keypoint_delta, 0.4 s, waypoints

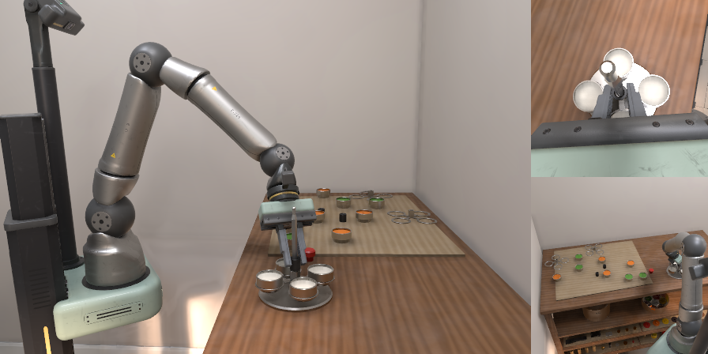R 50 332 815, 13 82 -56, -98 0 -22, 20. Base. Camera 406, -1 19 98, 100 3 0

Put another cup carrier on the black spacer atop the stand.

R500502500513499503487499497 B500500500
